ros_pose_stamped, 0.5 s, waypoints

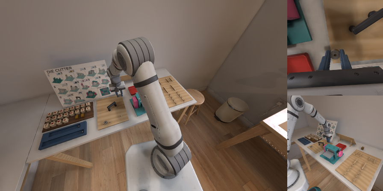R 557 228 63, 0 0 -100, -14 99 0, 23. Base. Camera 1 136 657, 65 -13 -75, -19 -98 0
pose: {position: {x: 0.5568, y: 0.2278, z: 0.0632}, orientation: {x: 0.068, y: -0.998, z: -0.001, w: 0.002}}
gripper: {position: 0.0231}
base: {forward: 0.0000, left: 0.0000, turn_left: 0.000}

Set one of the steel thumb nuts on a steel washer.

pose: {position: {x: 0.5308, y: 0.0573, z: 0.1432}, orientation: {x: 0.340, y: -0.940, z: -0.002, w: 0.001}}
gripper: {position: 0.0005}
base: {forward: 0.0001, left: 0.0000, turn_left: 0.000}
